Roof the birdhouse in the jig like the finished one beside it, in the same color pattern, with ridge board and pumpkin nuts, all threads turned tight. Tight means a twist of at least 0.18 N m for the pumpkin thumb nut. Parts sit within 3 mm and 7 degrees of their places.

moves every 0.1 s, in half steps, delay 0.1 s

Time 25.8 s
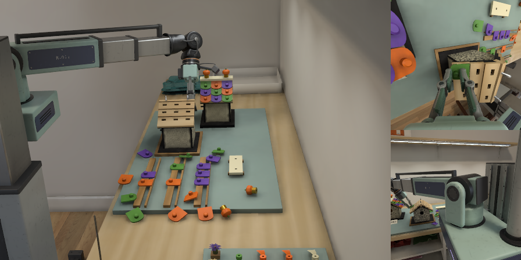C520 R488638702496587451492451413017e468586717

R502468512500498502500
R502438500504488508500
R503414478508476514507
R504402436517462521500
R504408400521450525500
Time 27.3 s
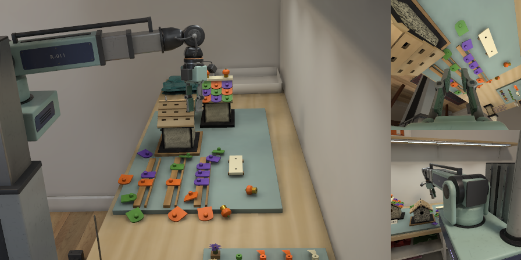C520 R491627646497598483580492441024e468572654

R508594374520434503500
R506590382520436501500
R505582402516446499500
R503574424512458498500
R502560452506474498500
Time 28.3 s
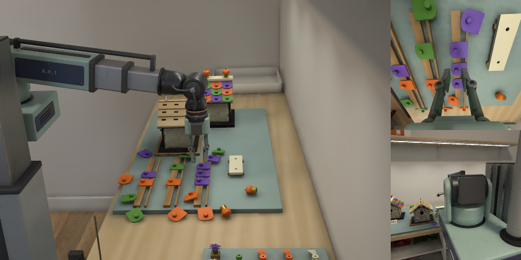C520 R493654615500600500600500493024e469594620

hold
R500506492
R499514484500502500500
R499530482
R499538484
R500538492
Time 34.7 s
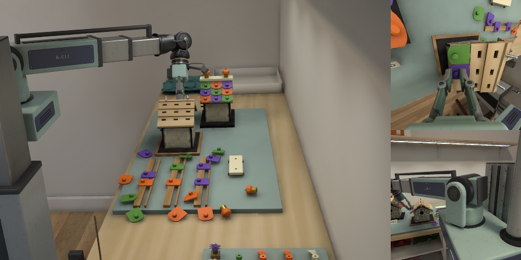C520 R478637703496587450493450414017e459586717

R499420482510480510507
R498412440517466517500
R494420400521454521500
R491440368525444523500
R491460352525440523500
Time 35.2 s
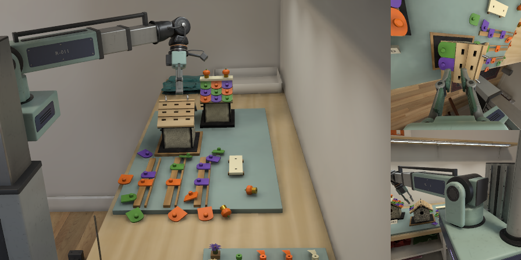C520 R478623697497590457510458410024e458572708

R490482344523438521500
R490500342521438519500
R488518342521438517500
R488532344521438515500
R489546348518438513500
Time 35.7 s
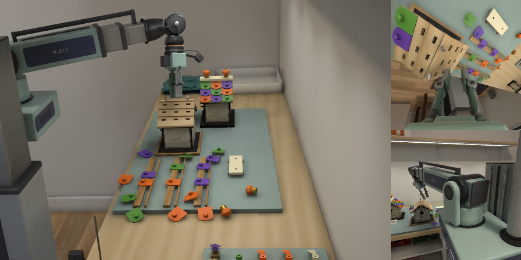C520 R476619666498596472552477418024e453566674

R491556350518438511500
R489564354518438509500
R489572356518440509500
R489576360518440507500
R491580362516438505500
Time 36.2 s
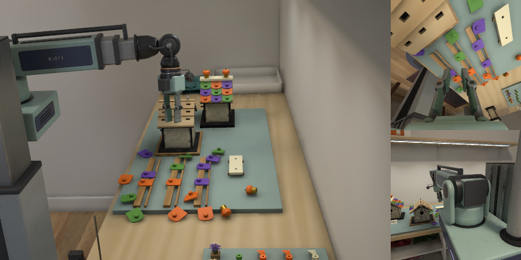C520 R473630635499599485584493445024e449574643

R491578370516438503500
R492576380516442501500
R492572400514452500500
R493566422510464500500
R496554452506478500500
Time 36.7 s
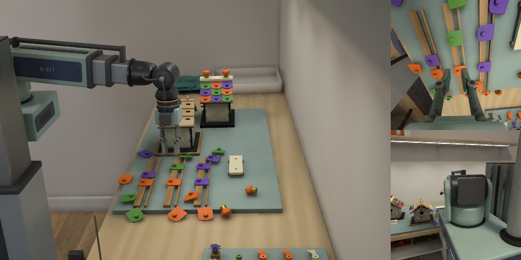C520 R472646610499600498598500482024e448587617

R497540474502488500500
R500526490
hold
hold
hold
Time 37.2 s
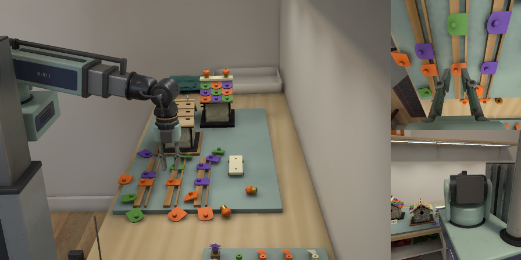C520 R471654603500600500600500493024e448593610

hold
R498508492
R498516486
R497530482
R499540484
R500540490
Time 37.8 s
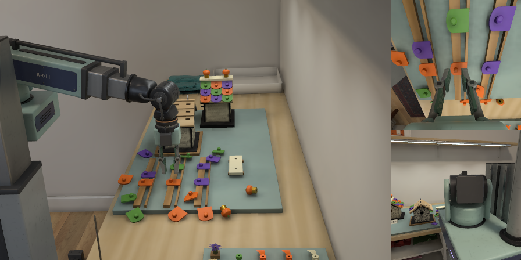C520 R471656602500600500600500493024e448595609

R500532494
hold
R500508500
hold
R500502500500500500476
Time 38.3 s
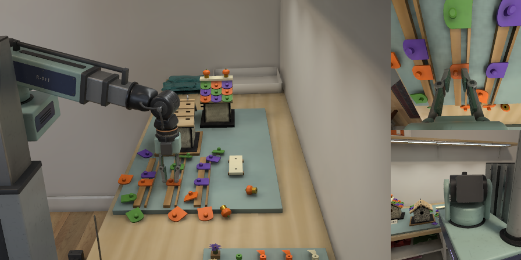C520 R471662600500600500600500493024e448600608

hold
hold
hold
hold
hold
R500484500
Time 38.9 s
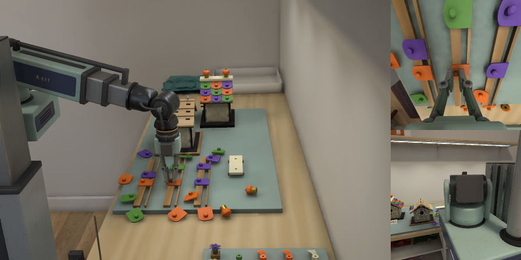C520 R471662600500600500600500493011e448600608

R500466504498502500500
R501438516496508500500
R499414536494518500500
R500398564490534500500
R499392590486546498500
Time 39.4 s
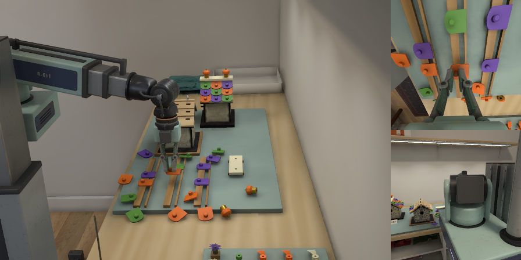C520 R471652603500600498599500487011e447593610

R500396610482554499500
R498402622480558497500
R499410630480558495500
R499416636482558493500
R499424640482558491500
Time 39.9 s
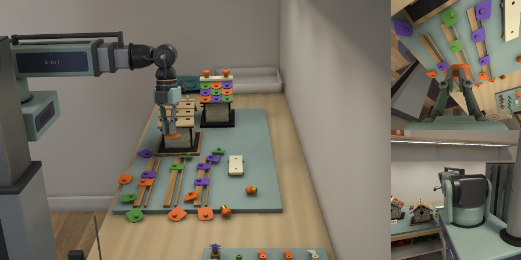C520 R471632626499599485587494452011e447577633

R497430644482558491500
R497440648482558489500
R497446650480558487500
R497456652479558485500
R498466656479558485500
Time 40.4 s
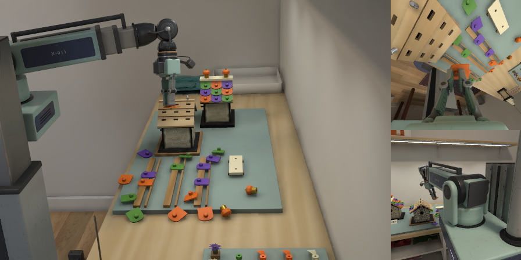C520 R471618655498596472561479423011e447567662

R496480658481558483500
R494494658479558481500
R492512656479556479500
R491532652479554479500
R491554636481550479500
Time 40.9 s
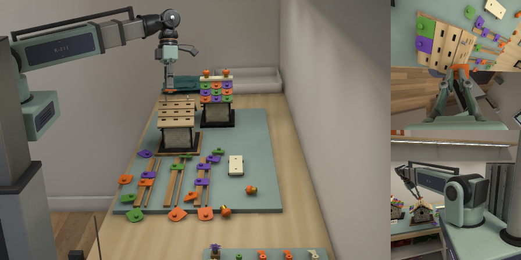C520 R470616687497591459523461411011e449566695

R490570616483544479500
R491580578489534482500
R492578546494522488500
R495564516498512494500
R496546498
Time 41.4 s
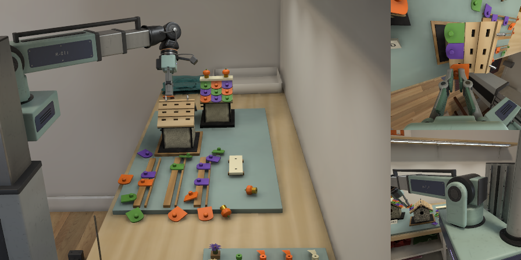C520 R468630706496587451495451413011e450579718

R498526494
R500512494
hold
hold
hold
hold
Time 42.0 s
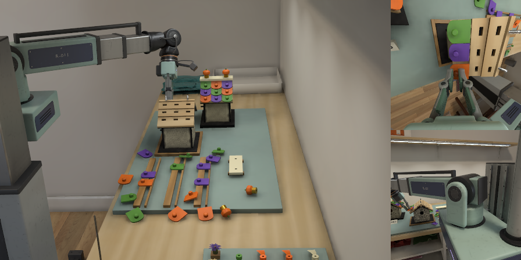C520 R467635705496587451493451413011e450584718

R500502498500502500500
R500504496
R500508494
R500510494
R500510494
R500510494
R500510494
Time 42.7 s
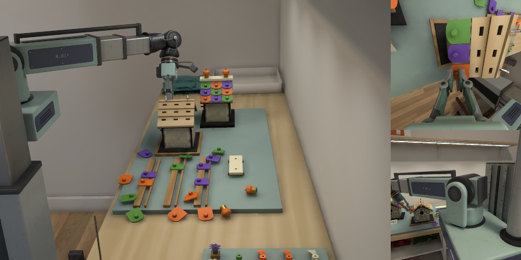C520 R467636704495587451493451413011e450585717

R500510496
hold
hold
R500502500
hold
hold
R500500500
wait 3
R500500500500500500510
